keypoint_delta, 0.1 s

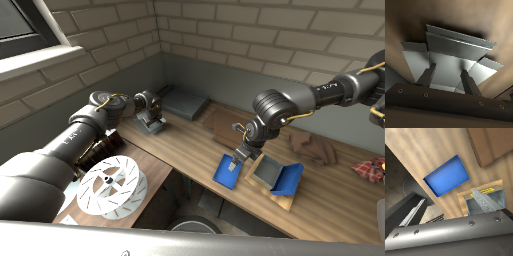R 206 505 262, -2 100 2, 76 0 65, 110. L -274 645 606, -28 90 32, -76 0 -65, 60. Base. Head 3 49. Camera 1422, 0 75 66, 100 0 0

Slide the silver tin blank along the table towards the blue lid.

R500501501500499499500499499 L506505495502502496502502497 B500500500
